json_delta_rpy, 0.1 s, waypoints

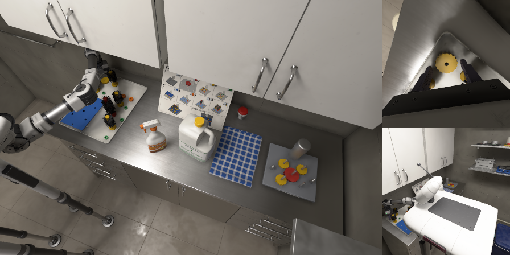R 869 11 37, 1 1 -100, 73 -68 0, 68. Base. Camera 67 -888 1124, 51 16 -85, 35 -94 3

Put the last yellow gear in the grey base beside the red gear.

{"arm": {"position": {"x": 0.2, "y": -0.1, "z": -18.7}, "rotation": {"roll": -0.2, "pitch": 0.0, "yaw": 0.0}, "grip": 0.62}}
